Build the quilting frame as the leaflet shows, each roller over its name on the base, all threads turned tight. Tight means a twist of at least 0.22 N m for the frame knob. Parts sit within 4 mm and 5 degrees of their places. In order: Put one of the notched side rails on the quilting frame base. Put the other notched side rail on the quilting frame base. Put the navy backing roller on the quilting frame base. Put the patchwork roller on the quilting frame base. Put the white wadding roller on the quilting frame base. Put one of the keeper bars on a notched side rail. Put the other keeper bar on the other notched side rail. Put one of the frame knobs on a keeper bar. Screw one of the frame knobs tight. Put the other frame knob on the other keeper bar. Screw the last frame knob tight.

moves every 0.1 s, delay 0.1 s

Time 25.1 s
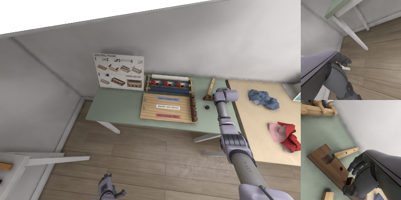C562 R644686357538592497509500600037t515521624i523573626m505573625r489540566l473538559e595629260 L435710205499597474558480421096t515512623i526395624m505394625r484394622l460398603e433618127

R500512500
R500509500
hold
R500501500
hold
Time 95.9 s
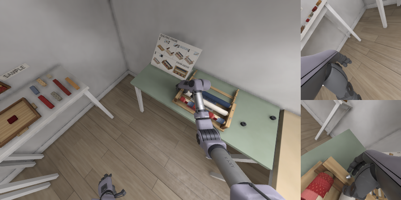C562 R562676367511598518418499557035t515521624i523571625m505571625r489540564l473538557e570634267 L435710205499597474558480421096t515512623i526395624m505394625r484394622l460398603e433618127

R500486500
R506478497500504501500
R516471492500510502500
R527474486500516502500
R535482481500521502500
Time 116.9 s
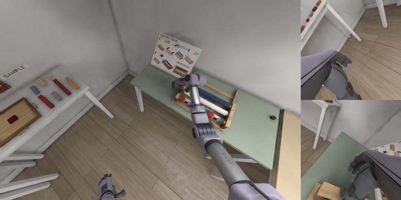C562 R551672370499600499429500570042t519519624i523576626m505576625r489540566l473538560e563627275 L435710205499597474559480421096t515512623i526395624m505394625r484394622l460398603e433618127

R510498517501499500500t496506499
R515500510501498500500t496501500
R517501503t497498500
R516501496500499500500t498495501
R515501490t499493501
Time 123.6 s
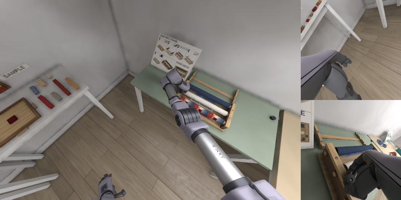C562 R562673366500600501600500497026t511523624i522562625m505566625r488543556l472540551e540611286 L435711205499597474558480421096t515512623i526395624m505394625r484394622l460398603e433618127

Rt500499500
Ri500501500
Rt501499500m500500499
Rt501496500i500503500m500503500
Rt502494500i501510500m500508500r500499504l500498503
Rt503494500i501515499m500512500r500499505l501498505
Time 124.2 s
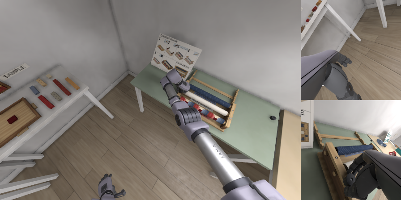C562 R562673366500600500600500496033t511520624i522566626m505569625r488543556l472540551e540610286 L435711205499597474558480421096t515512623i526395624m505394625r484394622l460398603e433618127

Rt503496500i501513499m500509500r500499505l501498506
Rt502499500i501506500m500504500r500499505l500499505
Ri500500501m500499500r500499505
R501496500i500498500m500499500r500499504l500500502
R501488500
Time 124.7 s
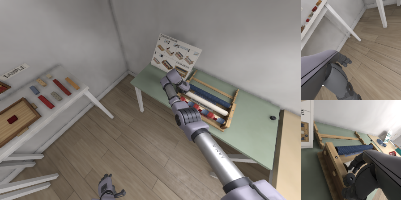C562 R562673366500600500600500496048t514515624i523578626m505578625r489540565l473538559e540611286 L435710205499597474558480421096t515512623i526395624m505394625r484394622l460398603e433618127

R505481498t501500500l500500501
R515477494500499500500
R530477488500498500500
R544484482500497500500
R552493478500497500500
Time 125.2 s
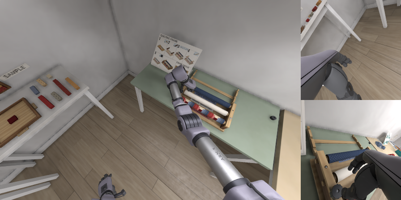C562 R574662361500600501600500499047t515515624i523578625m505578625r489540566l473538559e547622279 L435710205499597474558480421096t515512623i526395624m505394625r484394622l460398603e433618127

R556499477499496500500
R556502477499496500500
R556503477500496499500
R556504477500496499500
R555505477500497500500
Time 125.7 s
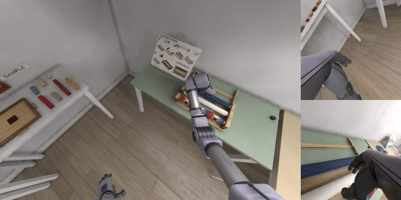C562 R601662350500600501600500506047t515515624i523578625m505578625r489540566l473538559e565632270 L435710205499597474558480421096t515512623i526395624m505394625r484394622l460398603e432618127

R556505477500497500500
R555504477500496500500
R556505477500496500500
R556504477500497500500
R556504477500497500500
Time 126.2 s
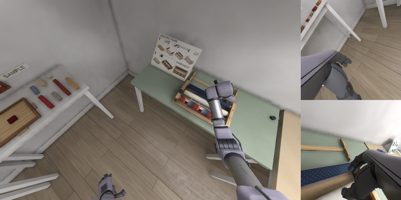C562 R634665336500600500599500513047t515515624i523578625m505578625r489540566l473538559e596634253 L435710205499597474558480421096t515512623i526395624m505394625r484394622l460398603e432618127

R555504478500496500500
R555505477500496500500
R556507476500496500500
R555511477500496500500
R553518478500497500500
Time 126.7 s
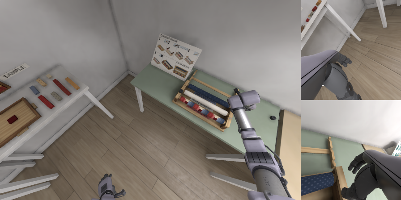C562 R664669324499600500598501521047t515515624i523578625m505578625r489540566l473538559e619623238 L435710205499597474558480421096t515512623i526395624m505394625r484394622l460398603e432618127

R546524481501497500500
R534531486
R523533490500499499500
R510529496500499499500
R503522499
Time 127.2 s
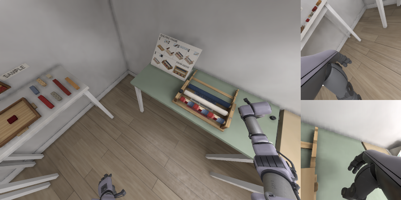C562 R681684317499600500597501524047t515515624i523578625m505578625r489540566l473538559e619622238 L435710205499597474558480421096t515512623i526395624m505394625r484394622l460398603e433618127

hold
R499503500
hold
hold
hold
hold
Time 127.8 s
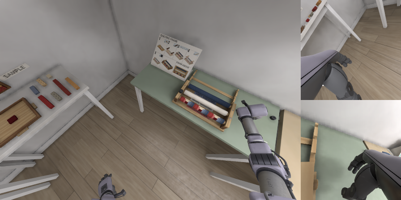C562 R681686317500600500597500524047t515515624i523578625m505578625r489540566l473538559e618623239 L435710205499597474558480421096t515512623i526395624m505394625r484394622l460398603e433618127

B499495500
B497485500
B495472500
B492461500
B490451501
B489444501
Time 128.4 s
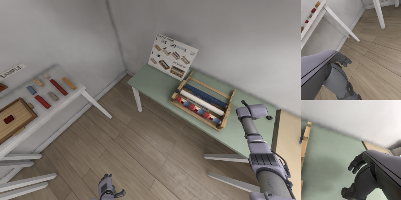C562 R681686317500600500597500524047t515515624i523578625m505578625r489540566l473538559e621623239 L435710205499597474558480421096t515512623i526395624m505394625r484394622l460398603e435618127

B488438501
B487438500
B487438500
B488441500
B490448501
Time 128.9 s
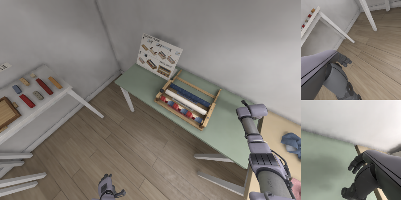C562 R681686317500600500597500524047t515515624i523578625m505578625r489540566l473538559e621623239 L435710205499597474558480421096t515512623i526395624m505394625r484394622l460398603e436618127

B491456501
B493466500
B495478500
B498490500
hold
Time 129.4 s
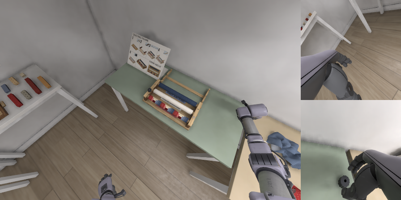C562 R681686317500600500597500524047t515515624i523578625m505578625r489540566l473538559e618623239 L435711205499597474558480421096t515512623i526395624m505394625r484394622l460398603e433618127

hold
hold
hold
R502504500
R502510500
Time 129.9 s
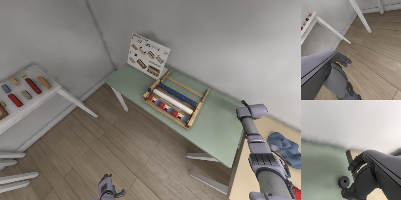C562 R681686317500600500597500524047t515515624i523578625m505578625r489540566l473538559e618623239 L435710205499597474558480421096t515512623i526395624m505394625r484394622l460398603e433618127

R501514500
R500516500
R500514500
R500509500
R500505500
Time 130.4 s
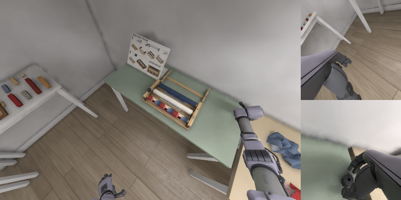C562 R681694317500600500597500524047t515515624i523578625m505578625r489540566l473538559e613626243 L435710205499597474558480421096t515512623i526395624m505394625r484394622l460398603e433618127

hold
hold
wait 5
Rt500503500i500497500m500497500
Rt500505500i500496500m500495500
hold
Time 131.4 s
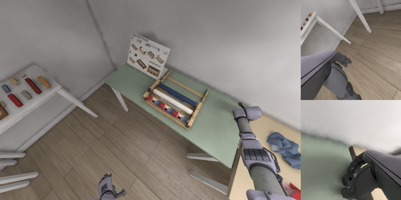C562 R681695317500600500597500524043t515518624i523575625m505576625r489540566l473538559e613626244 L435710205499597474558480421096t515512623i526395624m505394625r484394622l460398603e433618127

Rt500504500i500496500m500495500
Rt500503500i500496500m500496500
Rt500503500i500496500m500496500
Rt500503500i500496500m500496500
Rt500503500i500496500m500496500
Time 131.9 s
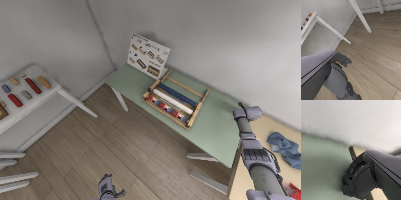C562 R681695317500600500597500524031t515523624i522569625m505569625r489540566l473538559e613626244 L435710205499597474558480421096t515512623i526395624m505394625r484394622l460398603e433618127

Rt500504500i500496500m500496500
Rt500499500i500496500m500501500
Rt500504499i500499500m500498499
R499500499t501513497i500496499m500494498r500500498l500500498
Rt502521495i499493498m500491497r500500497
R500500500t501515497i500494498m500493498l500500497
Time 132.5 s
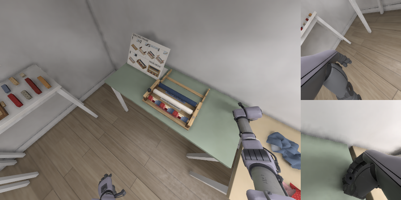C562 R681694317500600500597500524027t515525624i522567625m505567625r489540564l473538558e613626243 L435710205499597474558480421096t515512623i526395624m505394625r484394622l460398603e433618127

R500495500t501515496i499492498m500492497r500500497
R499486500500499500500r500500497l500500498
R492479499500495500500l500500498
R477477498500488500500r500500497l500500498
R461478497500481500500t501516496m500491497l500500498
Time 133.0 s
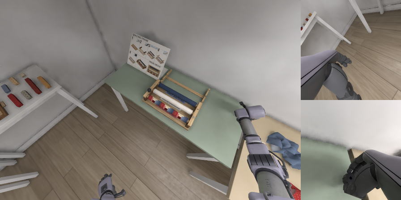C562 R676687317501600500595499532027t515525624i522567625m505567625r489540560l473538555e620624233 L435711205499597474558480421096t515512623i526395624m505394625r484394622l460398603e433618127

R449481496500476500500t502518496i499491498m500490497r500501497l500501498
R444483496500474501500t502520494i499490497m500489496l500501498
R443485496499473502500t502521494l500501498
R443487496499472502500i499490497m500489496r500501499
R443487496500472501500l500501499
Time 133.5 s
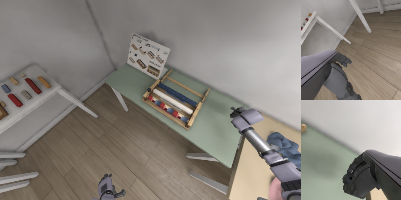C562 R651678314501600500573499568026t515525624i522566625m505567625r488541557l473539552e631613218 L435711205499597474558480421096t515512623i526395624m505394625r484394622l460398603e433618127

R443487496500473501500
R443488496499473502500
R442488496499472502500
R444488496500473501500
R443487496500473501500
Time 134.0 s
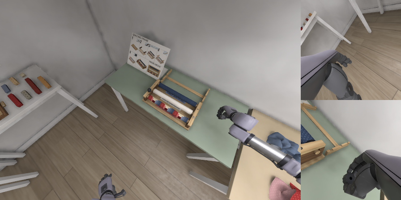C562 R617671311501600500526500597026t515525624i522566625m505567625r488542556l472540551e640593216 L435711205499597474558480421096t515512623i526395624m505394625r484394622l460398603e433618127

R444487497500473501500
R444488497500473501500
R443488496500473501500t502518495i499492498m500490497r500501499l500501499
R447488497500475501500t502515496i500494498m500492497
R456489498500479500500t502516496i499493498m500491497
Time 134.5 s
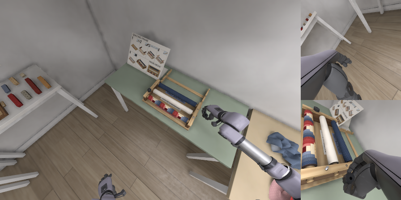C562 R588664309500600500478500598026t515525624i522567625m505567625r488543556l472540551e630614212 L435710205498597474558480421096t515512623i526395624m505394625r484394622l460398603e433618127

R465491498500482500500t502515496m500492497
R474494498499487500500
R485497499499492500500t502516496m500491497
R493499500t502515496m500492497
hold
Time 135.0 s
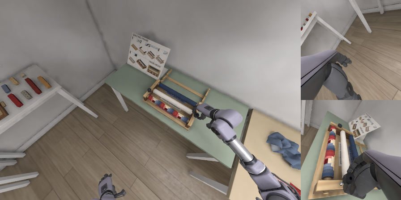C562 R576662309500600500458500591027t515525624i522567625m505567625r488543555l472541550e620627213 L435710205498597474559480421096t515512623i526395624m505394625r484394622l460398603e433618127

hold
hold
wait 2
R501502500
R501504500
R500506500501500500500
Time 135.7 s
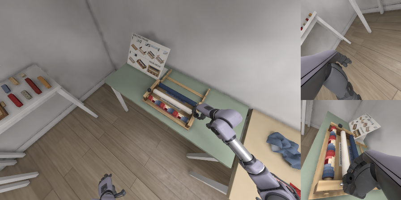C562 R576662309500600500459500591027t516525624i522567625m505567625r488543555l472541550e619628213 L435710205499597474558480421096t515512623i526395624m505394625r484394622l460398603e433618127

R500506501
R500505501
R501505501
R501506500501500499500
R500506500
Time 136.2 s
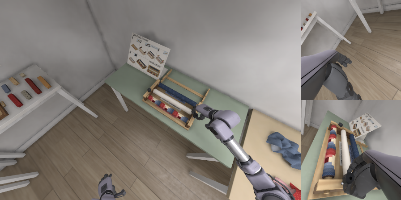C562 R576665309500600501459499591027t516525624i522567625m505567625r488543555l472541550e617630212 L435710205499597474558480421096t515512623i526395624m505394625r484394622l460398603e433618127

R500505500t500515497
R500505500
R500505500
R500505500
R500505500
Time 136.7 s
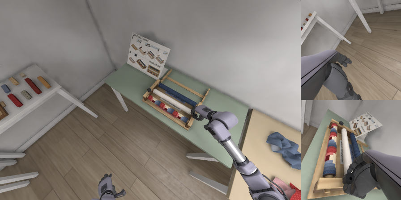C562 R576668309501600502459499591027t514525624i522566625m505567625r488543555l472541550e613633211 L435710205499597474558480421096t515512623i526395624m505394625r484394622l460398603e433618127

R500505500
R500505500
R500505500
R500505500
R500505500500503500500t502515496i500494499
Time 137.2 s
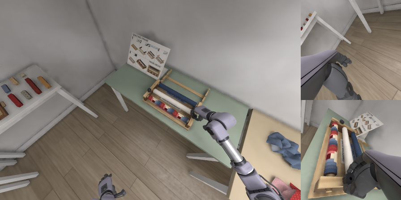C562 R576671309501600502459499591027t514525624i522566625m505567625r488543555l472541550e611635210 L435710205499597474558480421096t515512623i526395624m505394625r484394622l460398603e433618127

R500503501500519500500
R501501501500537500500
R500501501501546500500t502517495i499492498m500491496
R500501501501548500500t502520494i499491497m500490496
R501501501500548500500t502522494i499490497m500489496
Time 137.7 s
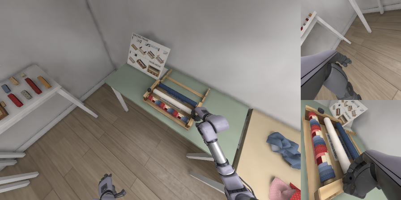C562 R576672309501600502510498599027t515525624i522566625m505566625r488543555l472541550e582650208 L435710205498597474559480421096t515512623i526395624m505394625r484394622l460398603e433618127

R501500501500545500500
R500500501500529499500
hold
hold
hold
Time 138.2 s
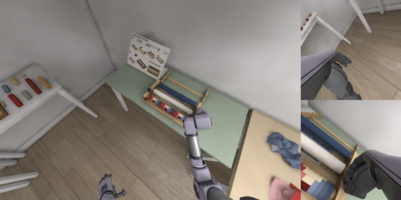C562 R576672309501600501558498581026t514525624i522566625m505566625r488543555l472541550e563654213 L435710205499597474558480421096t515512623i526395624m505394625r484394622l460398603e433618127

Rt503517496i500493498m500491497
Rt501506499i500498499m500497499
Rt500499500i500501500m500501500
hold
Ri500501500m500501500
Rt500499500i500501500m500501500
Rt500498500i500503500m500503500
Rt500494500i501506500m500507500r500499503l500499502
Ri501506500r500498506l500499504
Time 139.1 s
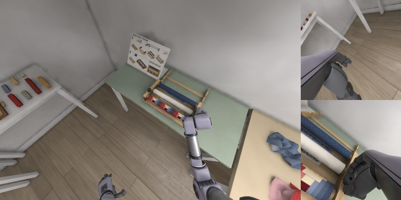C562 R576672310501600501558498581033t514521624i522569625m505570625r488543555l472541550e563654213 L435710205499597474558480421096t515512623i526395624m505394625r484394622l460398603e433618127

Rt501497500i500505500r500497507l500499504
Rt501500500r500498506l500499505
Rr500499505l500499504
Rl500499504
R503499503l500499503
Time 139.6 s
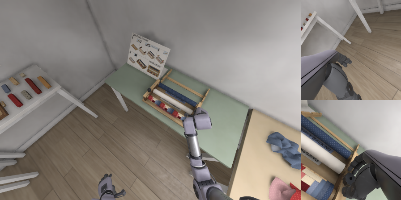C562 R576672310501600501558498581042t515518624i523575625m505575625r489540565l473539557e563654213 L435710205499597474558480421096t515512623i526395624m505394625r484394622l460398603e433618127

R506498507
R502498511500498500500
R496499515500495500500
R496499518500494500500t500506499
R501499519500494500500t501508499
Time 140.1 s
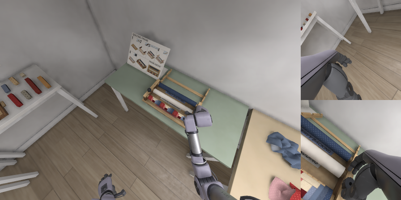C562 R576672314501600501554499584049t514511625i523575625m505575625r489540566l473538560e565653218 L435710205499597474558480421096t515512623i526395624m505394625r484394622l460398603e433618127

R508499517500493500500t501511499
R514499512500493500500t499513499
R517499504500493500500t497512499
R518500497500493500500t494508499
R514501490500493500500t494501500
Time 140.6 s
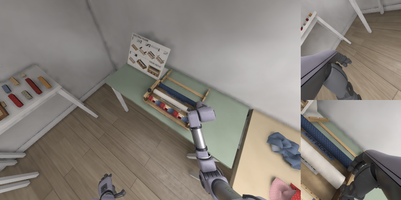C562 R581671320501600501544499590035t518525623i523575625m505575625r489540566l473538560e577651221 L435711205499597474558480421096t515512623i526395624m505394625r484394622l460398603e433618127

R507501486500493500500t496498501
R500501484500493500500t497496501
R494501484500494501500t499494501
R488501488499494501500t500491501
R484501492499494500500t502489501
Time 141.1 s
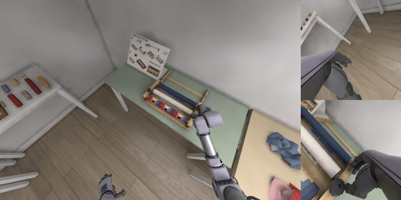C562 R582671313501600500533499594034t511526623i523575625m505575625r489540566l473538560e584650213 L435711205499597474558480421096t515512623i526395624m505394625r484394622l460398603e432618127

R481501499500494501500t504490501
R480501505500494501500t507494501
R484500512500493500500t507499501
R489499516501493500500t506503501
R497499517501494500500t504506500
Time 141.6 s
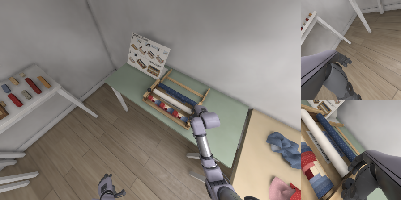C562 R574672314501600499521500598051t515510625i523575625m505575625r489540566l473538560e576652216 L435710205498597474558480421096t515512623i526395624m505394625r484394622l460398603e433618127

R503500517500494500500t502510500
R509499515500494500500t500512499
R515499510500494500500t497512499
R518500502500493500500t496509499
R517500494500493500500t494503500
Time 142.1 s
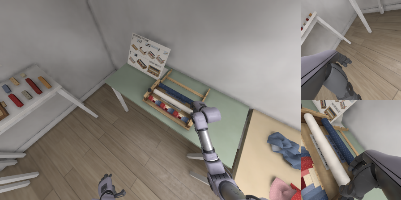C562 R576672321500600500511500599040t522520624i523575625m505575625r489540566l473538560e582650220 L435710205499597474558480421096t515512623i526395624m505394625r484394622l460398603e433618127

R511501487500493500500t493498500
R505502483500493500500t493494501
R499502482500494500500t494490501
R493502483500494500500t497487502
R486502487500493501500t500487501
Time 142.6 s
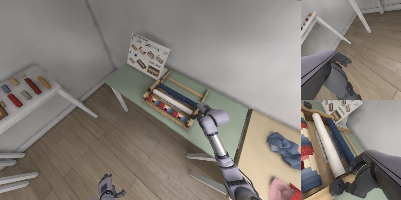C562 R581671315501600500498500600034t511526623i523575625m505575625r489540566l473538560e597644212 L435711205499597474558480421096t515512623i526395624m505394625r484394622l460398603e432618127

R482501492500494501500t503489501
R481501500500494501500t505494500
R482500506500494500500t506499500
R487500512500494500500t505503500
R492499515500494500500t504506500
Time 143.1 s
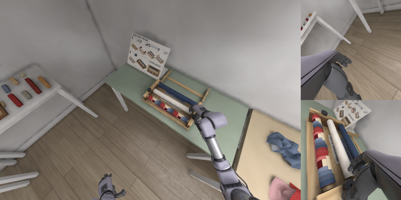C562 R572672313500600500486500599051t514509624i523575625m505575625r489540566l473538560e589648214 L435710205499597474558480421096t515512623i526395624m505394625r484394622l460398603e433618127

R498499517500494500500t502510500
R505500517500494500500t500512500
R512499513501493500500t497513500
R518499507501493499500t496510500
R519500498500493499500t494504500
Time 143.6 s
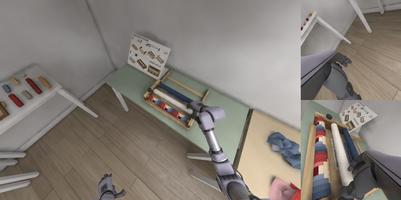C562 R572672320500600500476500597041t522519624i523575625m505575625r489540566l473538560e591647220 L435710205498597474559480421096t515512623i526395624m505394625r484394622l460398603e433618127

R516501491500493500500t492498500
R510502485500493500500t492494500
R505502481499493500500t494490501
R497503476499494500500t498487501
R492503474500494501500t501487501
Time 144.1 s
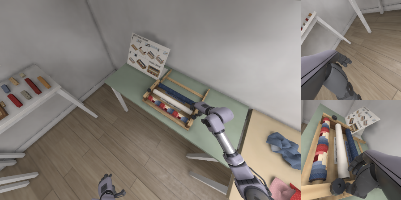C562 R578672315501600500463500593034t510526623i523575625m505575625r489540566l473538560e608637214 L435711205499597474558480421096t515512623i526395624m505394625r484394622l460398603e432618127

R492503482t504490501
Rt504497501
Rt503502500
R501499500
Rt501503500
